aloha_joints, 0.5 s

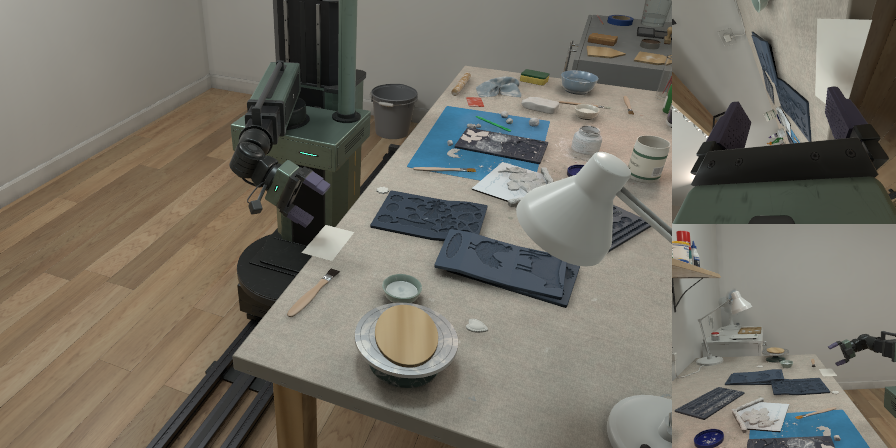R joints -19 48 48 65 -73 8, 518 329 95, 0 91 -41, 1 -41 -91, 94. Torso joints 460. Base. Camera 1556 840 792, -77 -34 -54, -41 91 1
[-0.333, 0.048, 0.048, 1.128, -1.271, 0.133, 1.00, 0.460, 0.000, 0.000, 0.000]

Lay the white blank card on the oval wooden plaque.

[-0.333, 0.048, 0.048, 1.131, -1.271, 0.131, 1.00, 0.412, 0.000, 0.000, 0.000]
